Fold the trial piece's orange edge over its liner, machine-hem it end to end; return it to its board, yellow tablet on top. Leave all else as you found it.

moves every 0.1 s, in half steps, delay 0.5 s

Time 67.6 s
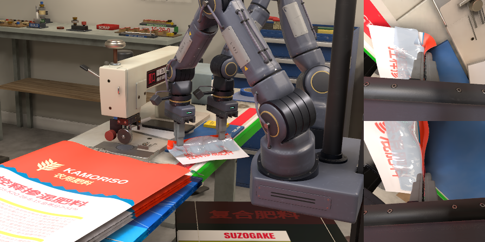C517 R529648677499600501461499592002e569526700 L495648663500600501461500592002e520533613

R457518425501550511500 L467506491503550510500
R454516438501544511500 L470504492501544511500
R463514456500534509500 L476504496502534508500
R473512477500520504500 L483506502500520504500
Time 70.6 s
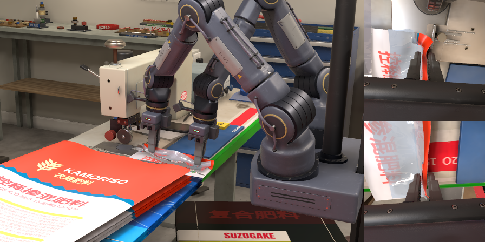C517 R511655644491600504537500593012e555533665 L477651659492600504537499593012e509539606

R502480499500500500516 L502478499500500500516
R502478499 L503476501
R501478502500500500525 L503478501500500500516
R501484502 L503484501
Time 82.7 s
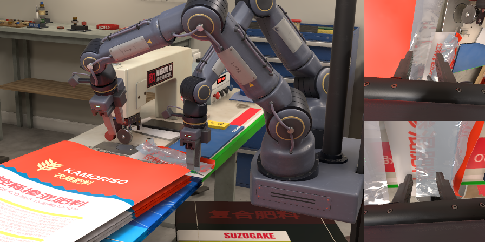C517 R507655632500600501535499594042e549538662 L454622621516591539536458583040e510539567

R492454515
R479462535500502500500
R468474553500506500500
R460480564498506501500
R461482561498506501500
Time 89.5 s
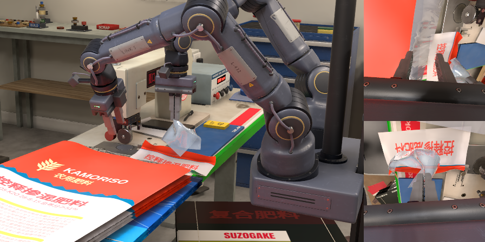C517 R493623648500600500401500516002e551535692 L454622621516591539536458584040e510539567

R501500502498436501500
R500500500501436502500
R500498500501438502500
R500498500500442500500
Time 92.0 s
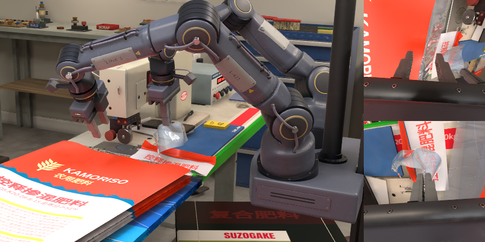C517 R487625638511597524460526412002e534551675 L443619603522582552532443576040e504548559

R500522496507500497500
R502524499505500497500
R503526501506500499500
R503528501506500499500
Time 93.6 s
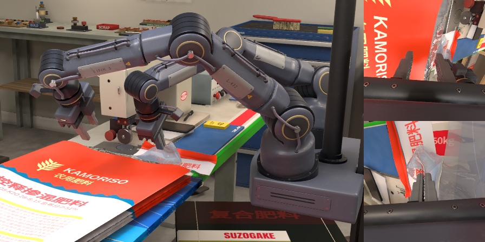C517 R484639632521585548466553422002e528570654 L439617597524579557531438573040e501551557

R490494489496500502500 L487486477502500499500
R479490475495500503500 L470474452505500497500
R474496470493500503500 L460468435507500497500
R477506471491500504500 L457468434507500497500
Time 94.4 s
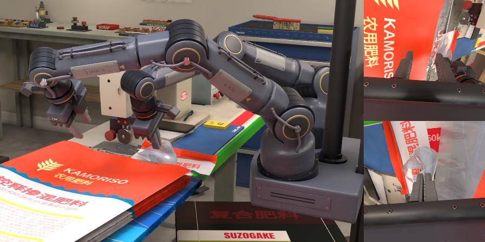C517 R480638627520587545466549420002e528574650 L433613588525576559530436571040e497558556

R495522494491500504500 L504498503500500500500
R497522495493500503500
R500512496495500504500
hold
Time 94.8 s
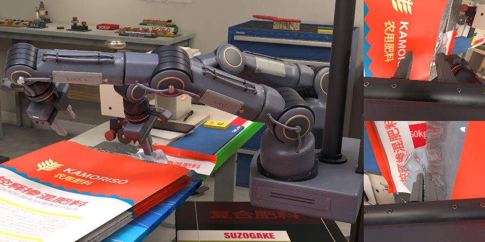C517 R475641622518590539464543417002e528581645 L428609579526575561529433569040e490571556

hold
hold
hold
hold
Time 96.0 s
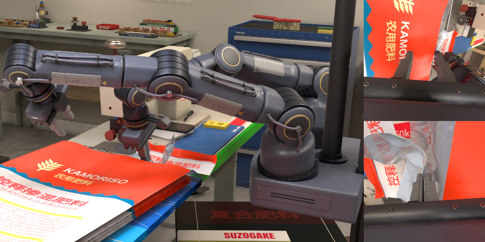C517 R474646620515593534463537415002e527580648 L428609579526575561529433569040e490571556

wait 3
R511506508
R514514515
R516516519
R518514518
R516510519498500501500e493488532
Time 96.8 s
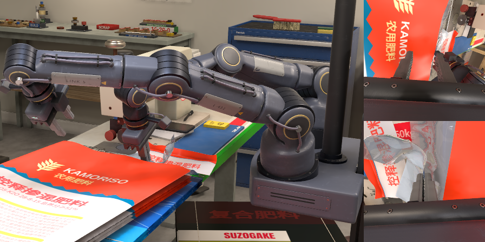C517 R474646620515593534463537415002e527580648 L428609579526575561529433569040e490571556

R515510517
R518510518496500500500
R517510516
R518510518496500502500
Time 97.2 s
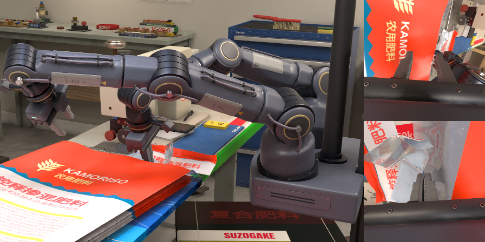C517 R477649624515593534463537415002e526576653 L428609579526575562529433569040e490571556

R517508516
R510504511
hold
R503500501
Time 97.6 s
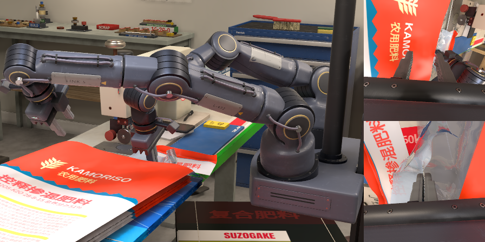C517 R480652628514594532463535414002e525573660 L428609579526575562529433569040e490571556

R503500501
hold
hold
hold
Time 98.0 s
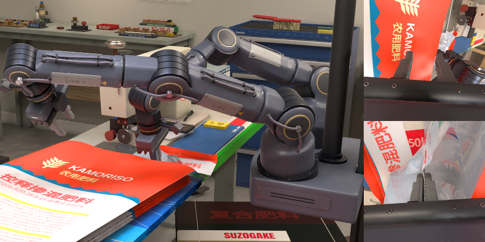C517 R482653630514594532463534414002e526570663 L428609579526575562529433569040e490571556

hold
R505500502502498513500
R507500501505496524500
R507498501507494532500
R508500503508494536500
R510500502509496538500
R510498502508496534500
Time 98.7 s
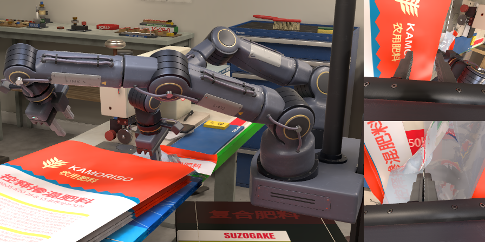C517 R482653630513594532462534414002e526569664 L428609579526575561529433569040e490571556

R508498503505496529500
R506500504503496521500
R505502502503498510500
hold
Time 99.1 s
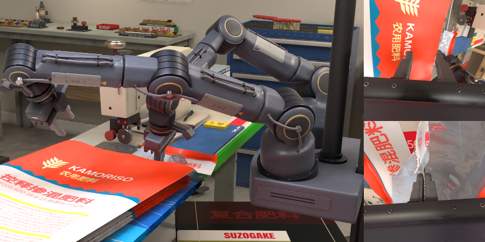C517 R483652630488592537458529414002e532559662 L428609579526575562529433569040e490571556

hold
hold
hold
hold
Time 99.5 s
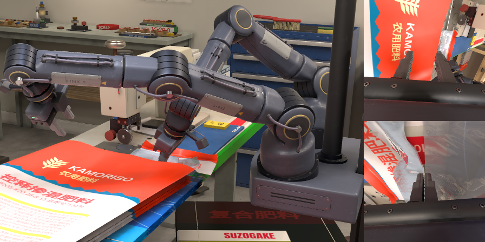C517 R484652630470587540456524414002e536554659 L428609579526575562529433569040e490571556

hold
R509500509500494504500
R515500517500488509500
R518502520500486509500
R520502519500484509500
R520502519500484509500
R520500519499486507500
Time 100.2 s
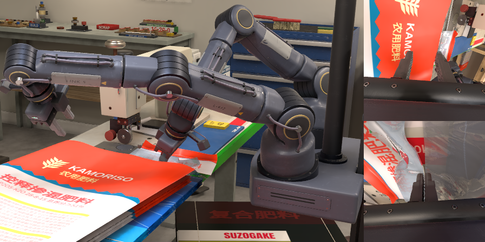C517 R484652630468586540457524413002e536553659 L428609579526575562529433569040e490571556

R519500517501486506500
R517500516501486506500
R511500510500492504500
hold
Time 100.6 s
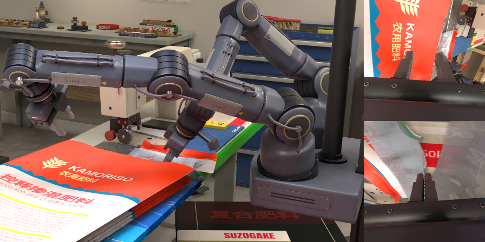C517 R488652634458583535466521408002e540547662 L428609579526575562529433569040e490571556

hold
hold
hold
hold
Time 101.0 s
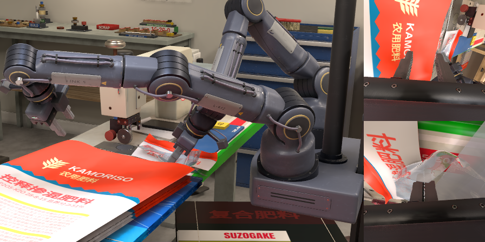C517 R491652637451582531473520406002e543544663 L428609579526575562529433569040e490571556

hold
hold
hold
hold
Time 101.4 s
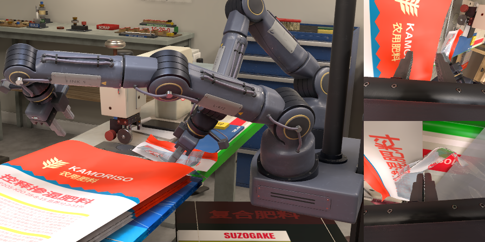C517 R491652637451581531473520406002e543544663 L428609579526575562529433569040e490571556

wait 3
R500494504492504493500
R496488506484508485500
R494486510482508486500
R499490512485506492500
R502492517487504495500
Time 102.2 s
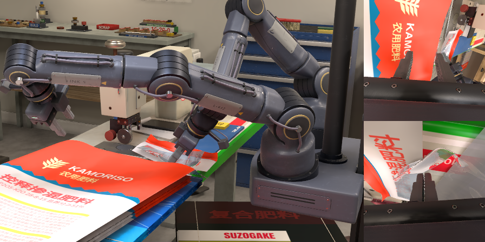C517 R491652637451581531473520406002e543544663 L428609579526575561529433569040e490571556

R504496522488502499500
R505498524490502503500
R505500524490502503500
R505498524490502503500
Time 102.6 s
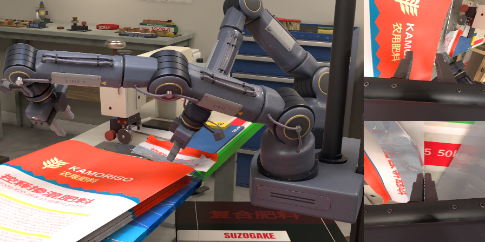C517 R490650639460589524469512406002e542542673 L428609579526575561529433569040e490571556

R505500524490502503500
R503498516
hold
hold
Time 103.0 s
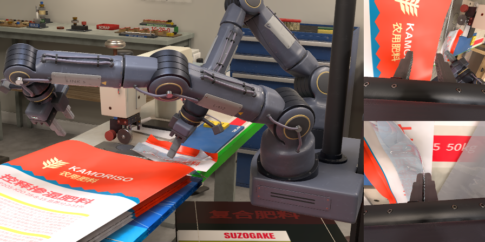C517 R491649644460590517468503405002e544540679 L428609579526575562529433569040e490571556

hold
hold
R512500506499506498500
R520502510498510496500
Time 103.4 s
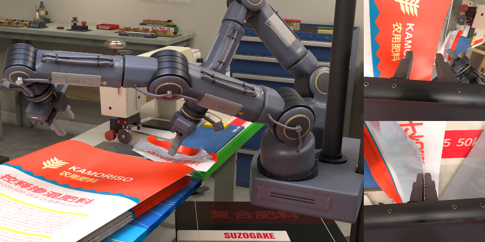C517 R491649647460591514467500406002e545539683 L428609579526575562529433569040e490571556

R520504508499510498500
R515506508499508498500
R510510506
R507512505
hold
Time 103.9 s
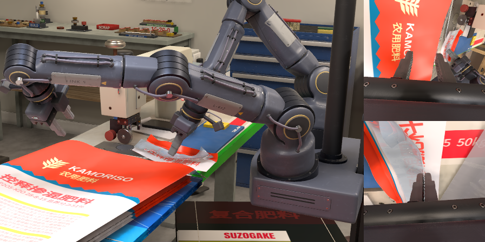C517 R492649648461591515464500407002e546539683 L428609579526575562529433569040e490571556

hold
hold
hold
R502500499
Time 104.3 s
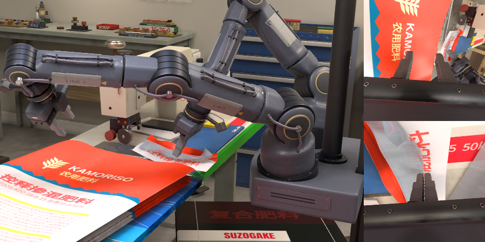C517 R495651649463592516460500408002e545539683 L428609579526575561529433569040e490571556

R500500500
hold
hold
hold
R498498501
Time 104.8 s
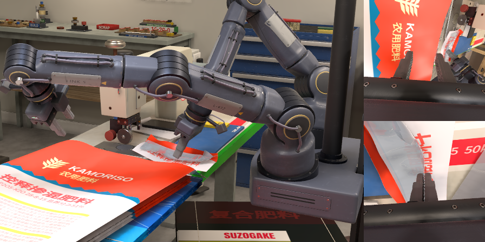C517 R495652649463592516460500408002e545539683 L428609579526575561529433569040e490571556

R495498503498500501510
R495498504
hold
hold
hold
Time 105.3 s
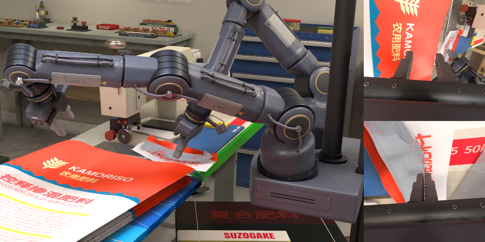C517 R494652649463592516460500408002e545539683 L428609579526575561529433569040e490571556

hold
hold
hold
R503496501
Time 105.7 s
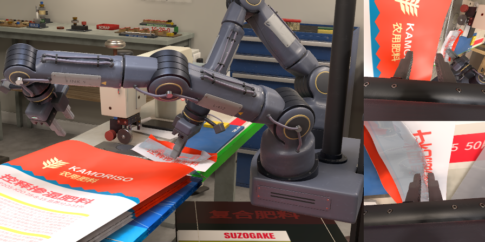C517 R493652649463592515460499408012e545539683 L428609579526575561529433569040e490571556

R506484499
R508470498500500500518
R510464497500502500500
R508470498499506498500
R508478498496514495500
R506486499495522494500
R506486499492530493500
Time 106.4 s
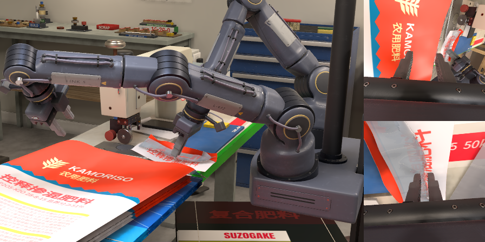C517 R494649649463592515460499408012e547538684 L428609579526575562529433569040e490571556

R508486498491532491500
R509486500490534489500
R508486498490534489500
R510484497491534491500
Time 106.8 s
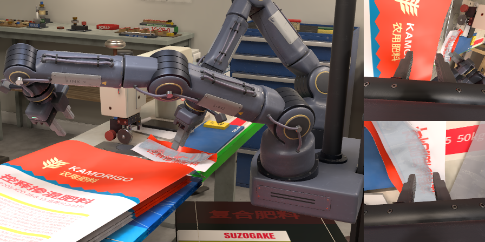C517 R495644649467593517451499413030e549536686 L428609579526575561529433569040e490571556

R510484497491534491500
R510486497490532489500
R507488497491530491500
R505488497492526493500
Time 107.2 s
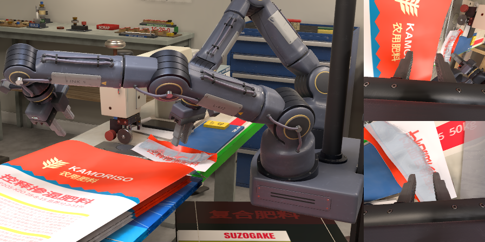C517 R497641648479596517431498428030e548537687 L428609579526575561529433569040e490571556

R506490499495518494500
R504494500496508497500
R503498501
hold
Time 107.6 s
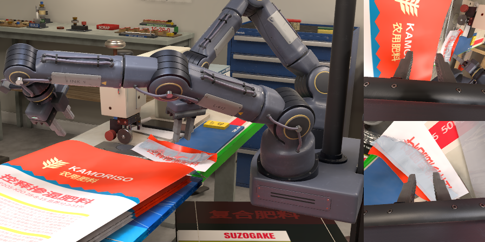C517 R498638647490598514415499447030e548537688 L428609579526575561529433569040e490571556

hold
R504500500498520501515
R506498499496542502500
R508496498494556501500
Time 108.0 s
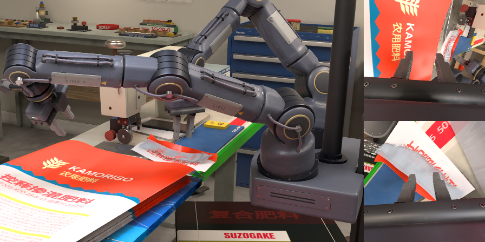C517 R499637647494599512411500455030e548537689 L428609579526575561529433569040e490571556

R508498498492560502500
R508498498492562502500
R508496498492562502500
R507496497494560501500
R507498497494562501500
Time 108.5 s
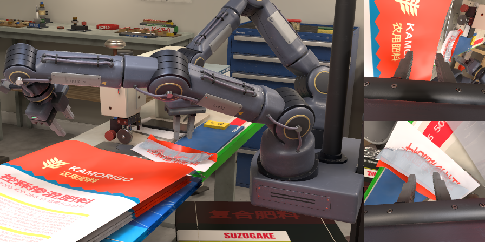C517 R499637647496599511403499474034e549536687 L428609579526575561529433569040e490571556

R507498497492562502500
R508498498492562502500
R508498498494564501500
R507500497496562502500
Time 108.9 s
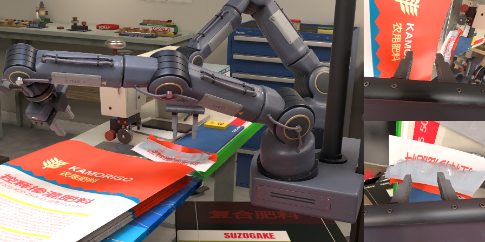C517 R501636646499600506402498521045e551535686 L428609579526575561529433569040e490571556

R508500498500562500500
R510500497500562500500
R508500498500562500500
R508500498500562500500
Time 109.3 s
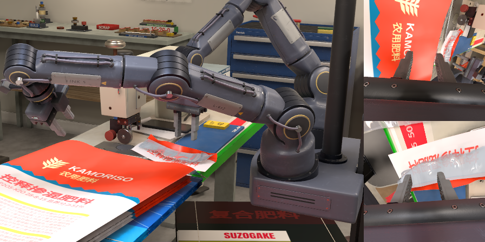C517 R502636645500600501423499564045e553533684 L428609579526575561529433569040e490571556

R508502498500562500500
R508502498500562500500
R509500500500560500500
R509500500500558500500
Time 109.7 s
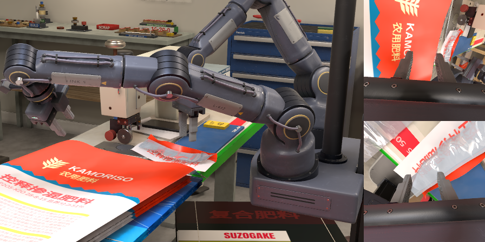C517 R503636645500600500462500592045e556531680 L428609579526575561529433569040e490571556

R508500498501548502500
R505500497501534502500
R504500498500516500500
hold
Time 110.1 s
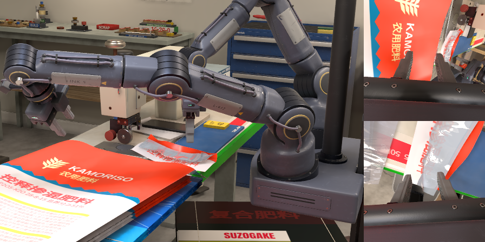C517 R504637644500600500508500600045e558529675 L428609579526575561529433569040e490571556

hold
hold
R511522499498500501505
R518544496
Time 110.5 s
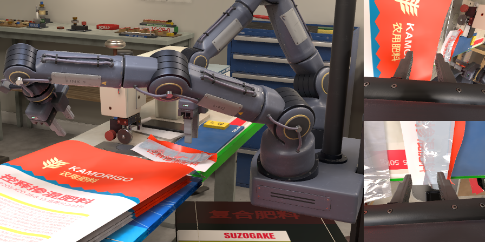C517 R505637644500600501539500592045e559529672 L428609579526575562529433569040e490571556

R521552492
R519546493
R512540497
R506532499
